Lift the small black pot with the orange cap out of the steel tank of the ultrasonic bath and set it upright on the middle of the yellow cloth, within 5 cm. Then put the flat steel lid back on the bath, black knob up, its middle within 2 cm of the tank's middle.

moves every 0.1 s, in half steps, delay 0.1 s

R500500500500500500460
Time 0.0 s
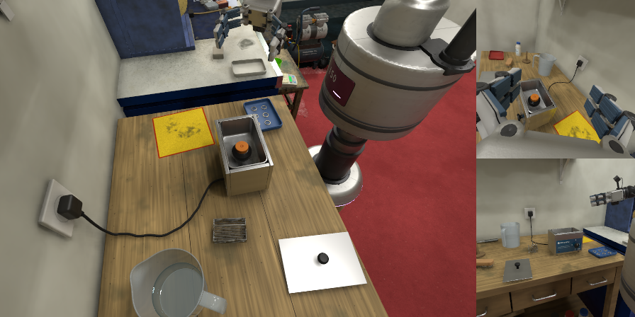C555 R507576377463524410407496537120e553482428

R505506494503498494460
R512518483505496484460
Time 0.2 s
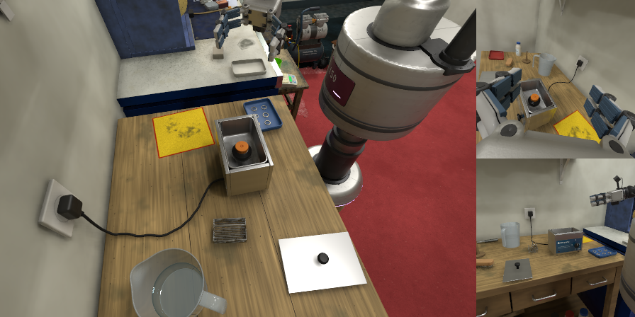C555 R507577377463524410407496537117e553482428

R519530470508494475460
R528538462513494467460
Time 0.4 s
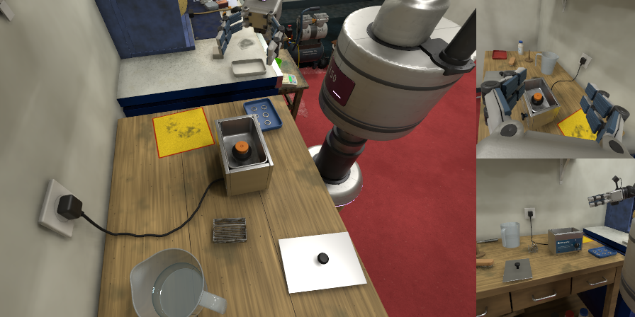C555 R508578376465527410407499536107e553482427

R532542461517494463460
R534544463520494462467
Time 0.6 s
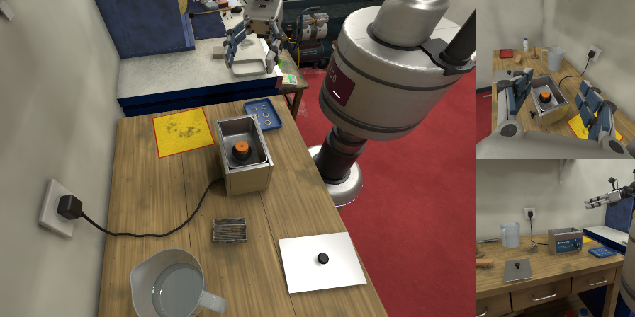C555 R511582372472535411406510534084e553481424

R535544465522496462500
R535542469523500464500
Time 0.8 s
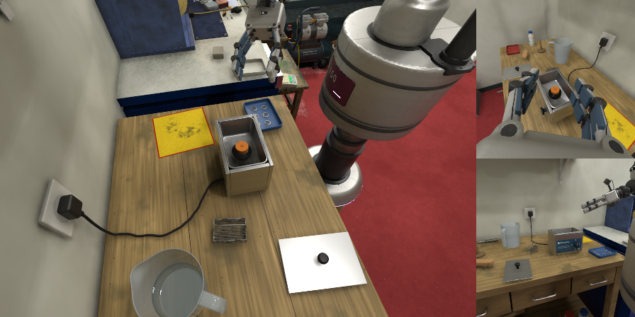C555 R514585369477542412407518533070e553480420

R537540473525502466500
R534538475527504466500
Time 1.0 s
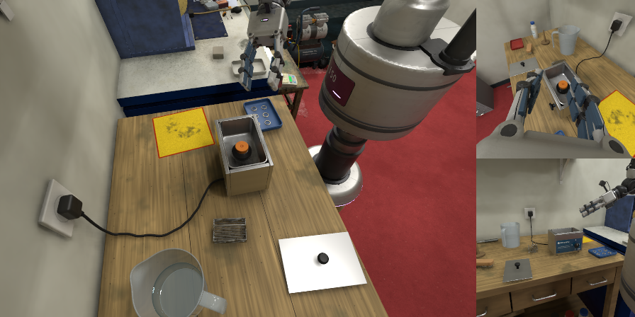C555 R517590366483551416410526534056e554479417

R532536479529504469500
R530534483531508471500
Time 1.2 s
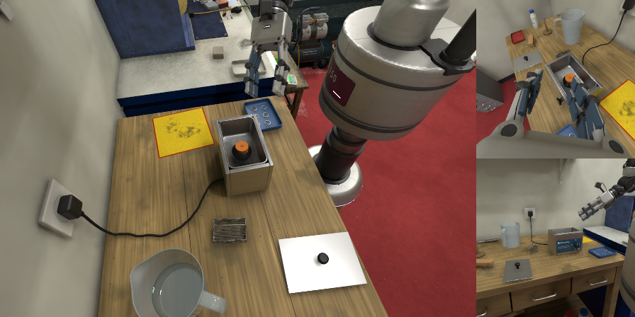C555 R521594363490562422415535539056e555478413

R529532489532510475500
R527530490532514477500
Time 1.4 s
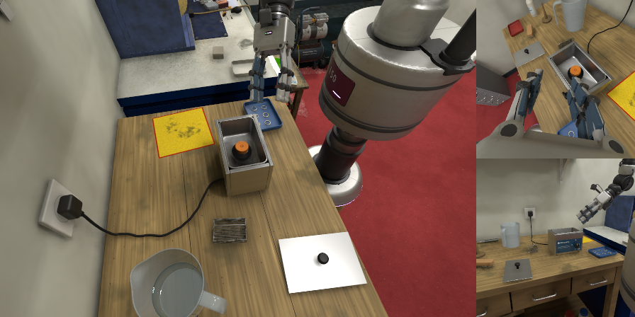C555 R524597361494570429419538545056e556476409

R521528492534516481500
R516524495536520485500
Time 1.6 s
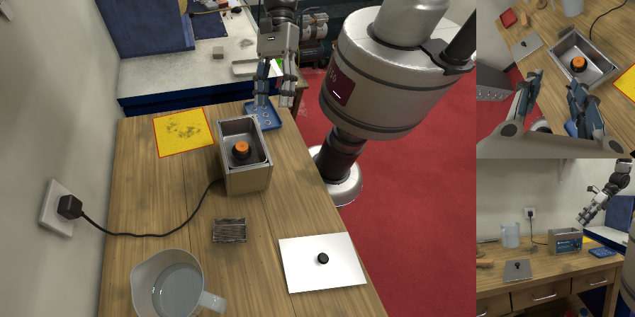C555 R526600360496576435423539551056e558475405

R510522497535522489500
R506518497533524495500
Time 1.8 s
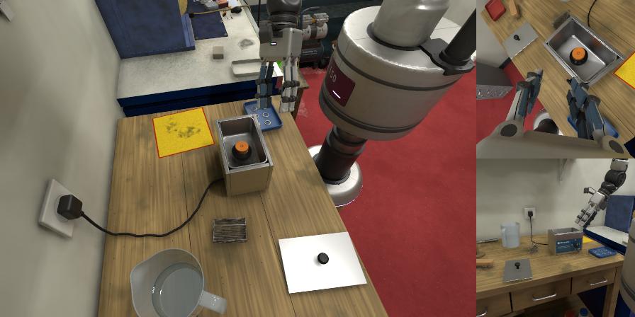C555 R528603360496585447430536562056e561473401

R498516496532526499500
R492512495530530503500
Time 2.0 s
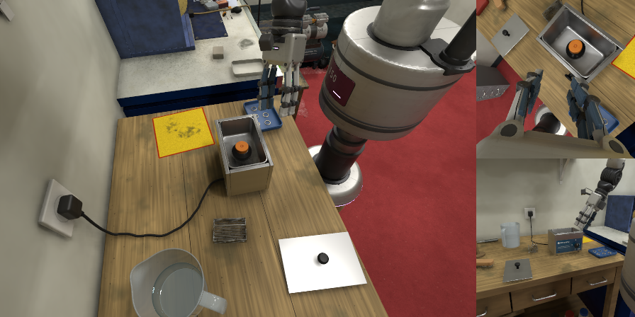C555 R528604360495589454434531569056e563472397

R487508491527532509500
R481504486525534512500
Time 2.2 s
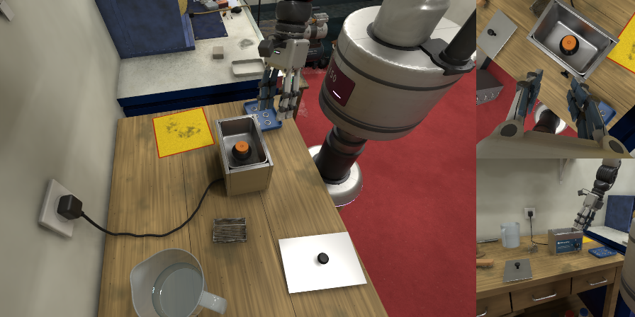C555 R528605359490593464441523577056e566471393

R476500482521532516500
R472498475516532520500
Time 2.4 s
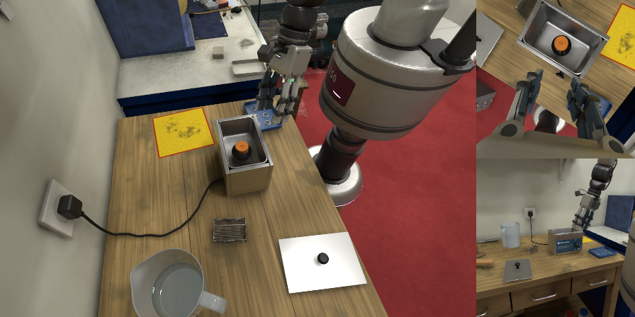C555 R525606358481595476451512587056e568471389

R472496473510530521500
R473494467506528523500
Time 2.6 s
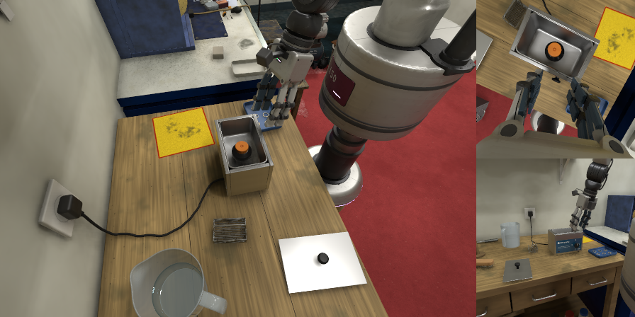C555 R523606356475595481458507590056e570471385

R475490464500524524500
R478488460498522524500
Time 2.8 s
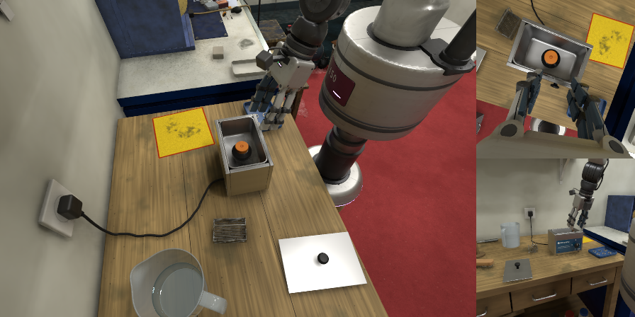C555 R520605352465593488468500595056e571471381

R481486464496518520500
R486488473495514516500
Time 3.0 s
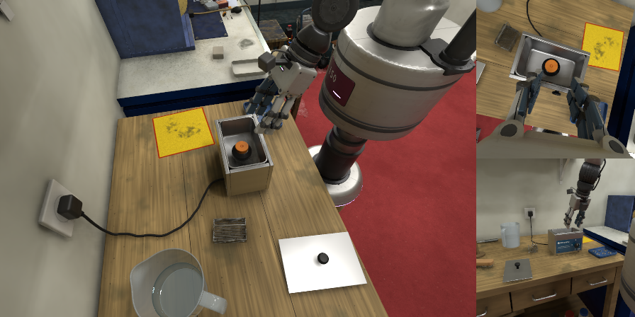C555 R518605349458590489473499596056e572472377

R492494483495508510500
R497498492
